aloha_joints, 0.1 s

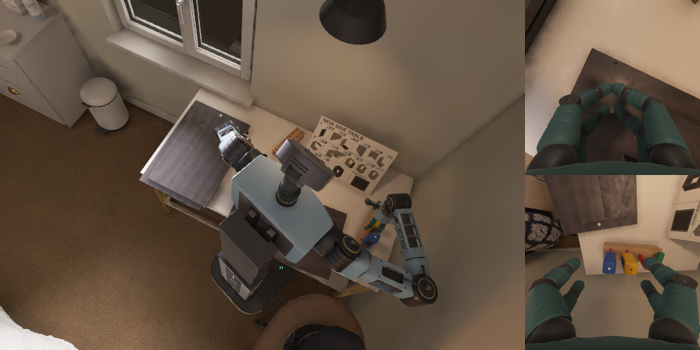R joints 59 71 -70 123 -104 87 -147, 390 -270 1105, 0 0 -100, 96 30 0, 85, tips 19 -50 131, 19 50 131, -19 50 131, -19 -51 131. L joints 29 43 -111 99 3 -72 -118, 214 250 793, 26 31 -91, 76 -65 0, 0, tips 19 6 130, 19 -7 130, -19 -10 132, -19 10 132. Torso joints 914. Base. Camera -310 -150 2448, 33 23 -91, 71 -70 8
[0.500, 0.746, -1.944, 1.725, 0.048, -1.259, -2.062, 0.00, 0.019, 0.006, 0.130, 0.019, -0.007, 0.130, -0.019, -0.010, 0.132, -0.019, 0.010, 0.132, 1.022, 1.235, -1.227, 2.140, -1.815, 1.511, -2.560, 0.76, 0.019, -0.050, 0.131, 0.019, 0.050, 0.131, -0.019, 0.050, 0.131, -0.019, -0.051, 0.131, 0.914, 0.000, 0.000, 0.000]

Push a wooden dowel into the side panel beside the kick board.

[0.496, 0.741, -1.945, 1.712, 0.046, -1.252, -2.059, 0.00, 0.019, 0.004, 0.130, 0.019, -0.004, 0.129, -0.019, -0.003, 0.129, -0.019, 0.002, 0.129, 1.022, 1.235, -1.227, 2.140, -1.815, 1.511, -2.560, 0.75, 0.019, -0.050, 0.131, 0.019, 0.050, 0.131, -0.019, 0.050, 0.131, -0.019, -0.051, 0.131, 0.914, 0.000, 0.000, 0.000]
